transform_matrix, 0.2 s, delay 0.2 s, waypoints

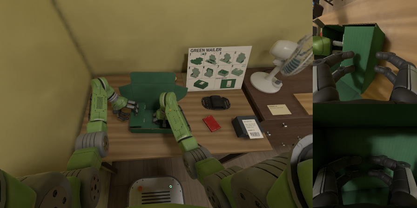R 489 -63 -3, 2 9 -100, 7 99 10, 13, tips 18 -14 126, 18 15 128, -18 14 128, -18 -14 126. L 500 112 85, -26 -54 -80, -9 84 -54, 44, tips 18 30 130, 18 -30 131, -18 -30 129, -18 30 131. Base. Camera 98 -4 808, 55 -3 -84, -6 -100 0
right matrix: -0.998 0.065 0.018 0.489 0.067 0.993 0.094 -0.063 -0.011 0.095 -0.995 -0.003; gripper: 0.013; thumb: 0.018 -0.014 0.126; index: 0.018 0.015 0.128; middle: -0.018 0.014 0.128; ring: -0.018 -0.014 0.126
left matrix: -0.960 -0.092 -0.263 0.500 0.068 0.837 -0.542 0.112 0.270 -0.539 -0.798 0.085; gripper: 0.044; thumb: 0.018 0.030 0.130; index: 0.018 -0.030 0.131; middle: -0.018 -0.030 0.129; ring: -0.018 0.030 0.131
base: 0.000 0.000 0.000

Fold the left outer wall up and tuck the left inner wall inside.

right matrix: -0.998 0.062 0.008 0.485 0.062 0.992 0.106 -0.062 -0.002 0.106 -0.994 -0.017; gripper: 0.019; thumb: 0.018 -0.017 0.130; index: 0.018 0.016 0.130; middle: -0.018 0.017 0.130; ring: -0.018 -0.017 0.130
left matrix: -0.987 -0.001 -0.161 0.500 0.062 0.922 -0.383 0.100 0.149 -0.388 -0.909 0.067; middle: -0.018 -0.032 0.132
